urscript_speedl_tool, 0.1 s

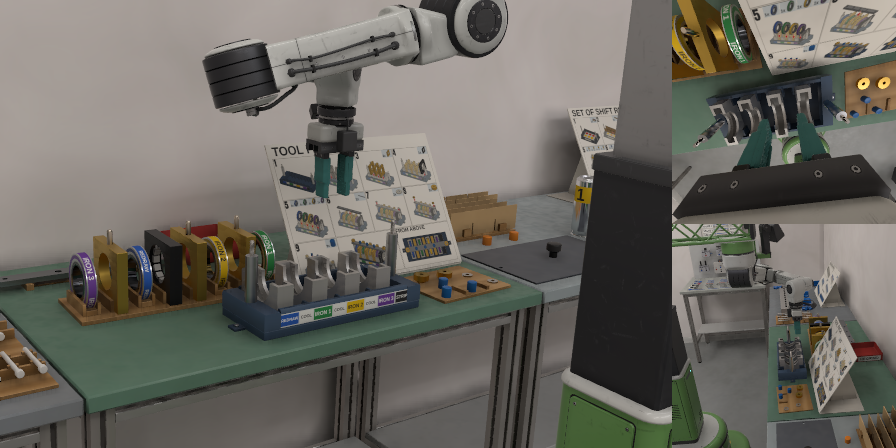R 11 368 1629, 0 100 0, 81 0 58, 37. Base. Camera 584, 1 26 97, 100 -5 0

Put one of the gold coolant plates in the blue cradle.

speedl(in_tool([0.000, 0.000, 0.000, 0.00, 0.00, 0.00]), a=5)
rq_move(155)
set_base([-0.014, 0.171, 0.00])
